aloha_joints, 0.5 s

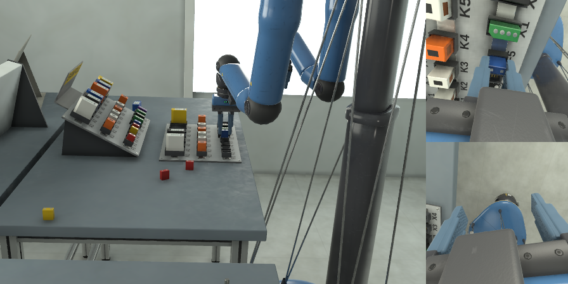R joints 31 -5 130 0 -113 4, 363 -384 143, 17 -10 -98, -57 -82 -2, 94. L joints -41 6 100 0 -106 -15, 374 -42 45, 0 0 -100, -84 -55 0, 23. Torso joints 766. Base. Camera -440 1363 588, 49 -80 -34, -85 -53 4
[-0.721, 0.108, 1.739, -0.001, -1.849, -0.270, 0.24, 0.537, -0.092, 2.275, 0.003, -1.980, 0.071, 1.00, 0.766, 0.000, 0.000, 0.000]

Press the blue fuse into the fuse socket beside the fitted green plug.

[-0.718, 0.104, 1.696, -0.001, -1.804, -0.272, 0.00, 0.535, -0.088, 2.269, 0.002, -1.981, 0.072, 1.00, 0.766, 0.000, 0.000, 0.000]
